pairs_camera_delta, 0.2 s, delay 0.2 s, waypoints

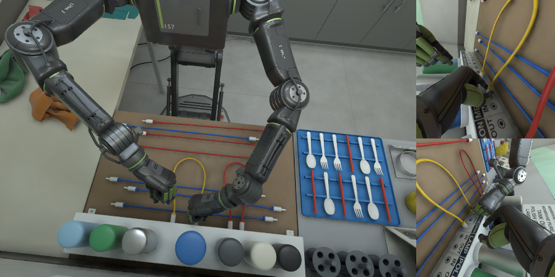R -132 175 652, -8 88 46, 100 9 1, 9, tips 15 30 124, 15 65 126, 7 44 74, -10 41 66, -21 39 60. L -35 261 723, -21 84 50, 95 29 -8, 0, tips 23 -38 123, 15 -62 127, 7 -45 63, -10 -42 56, -21 -38 54. Base. Camera 810, 3 -40 -92

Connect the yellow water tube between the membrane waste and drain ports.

R: position x=-34 y=-10 z=+4 rotation rx=-0.4 ry=+2.7 rz=+7.5 grip=+1 thumb thumb_x=+1 thumb_y=+0 thumb_z=+0 index index_x=+0 index_y=+0 index_z=+0 middle middle_x=+0 middle_y=+0 middle_z=+0 ring ring_x=+0 ring_y=+0 ring_z=+0 little little_x=+0 little_y=+0 little_z=+0 | L: position x=+3 y=-18 z=-25 rotation rx=-0.3 ry=-0.2 rz=-0.3 grip=+10 thumb thumb_x=-7 thumb_y=+9 thumb_z=+1 index index_x=+0 index_y=-3 index_z=-1 middle middle_x=+0 middle_y=+1 middle_z=+7 ring ring_x=+0 ring_y=+2 ring_z=+5 little little_x=+0 little_y=+0 little_z=+3 | base forward=+0 left=+0 turn_left=+0.0
